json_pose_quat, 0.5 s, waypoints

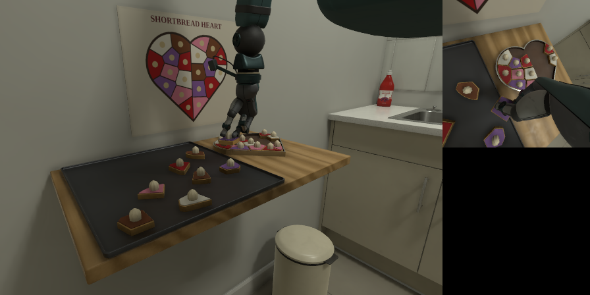R 448 -72 68, -15 58 -80, 20 -77 -60, 0, tips 47 36 122, 20 43 118, 5 40 64. Base. Camera 26 406 234, 68 -68 -30, -71 -71 -1
{"arm": {"position": [0.448, -0.072, 0.068], "rotation": [0.315, -0.940, -0.123, 0.041], "gripper": 0.000, "thumb": [0.047, 0.036, 0.122], "index": [0.020, 0.043, 0.118], "middle": [0.005, 0.040, 0.064]}, "base": [0.000, 0.000, 0.000]}

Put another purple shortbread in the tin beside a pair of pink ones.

{"arm": {"position": [0.438, -0.202, 0.066], "rotation": [0.317, -0.946, 0.061, -0.020], "thumb": [0.045, 0.037, 0.122]}}
